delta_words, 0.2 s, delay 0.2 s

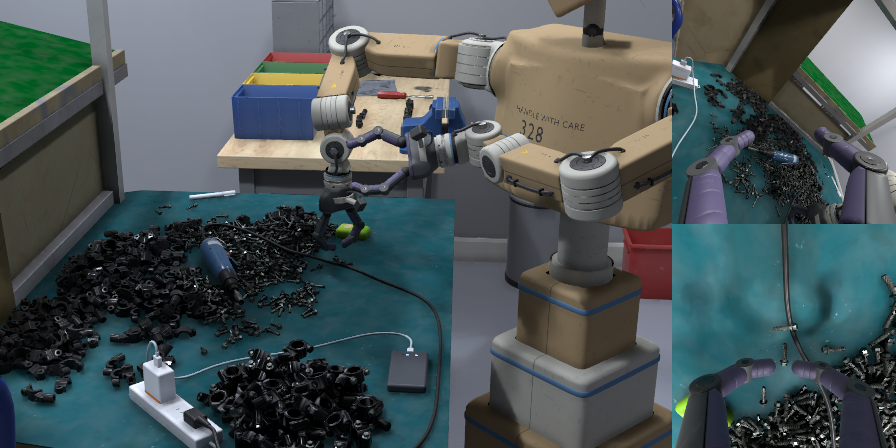R -2 847 2067, 0 100 0, -81 0 -59, 16, tips 0 -17 130, 0 16 131. L 31 563 1779, -98 18 7, -7 -70 71, 70, tips 0 44 146, 0 -43 146. Camera 877, 0 36 93, 100 1 0

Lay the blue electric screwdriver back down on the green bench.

R left 1 down 27 away 3 tipaway 0 open 1t500500500i500500500 L right 0 open 1t500500499i500499500
